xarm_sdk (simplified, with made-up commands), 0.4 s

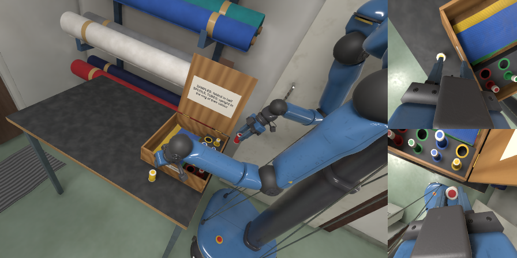R 283 -67 151, 38 23 -90, 56 -83 2, 29. L 515 285 125, 32 -24 -92, -60 -80 0, 43. Base. Camera 323 699 753, 19 -72 -67, -87 -44 22
right.set_servo_cartesian([282.6, -67.0, 151.0, 179.0, -26.3, 34.4])
right.set_gripper_position(262)
left.set_servo_cartesian([515.3, 285.1, 125.1, 179.9, -23.6, -36.6])
left.set_gripper_position(392)
base.move(0.0, 0.0, 0.0)

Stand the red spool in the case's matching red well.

right.set_servo_cartesian([318.6, 19.6, 154.5, 179.4, -26.1, 31.5])
right.set_gripper_position(229)
left.set_servo_cartesian([533.8, 306.1, 96.7, 179.9, -24.1, -41.5])
base.move(-0.1, 0.2, 0.0)
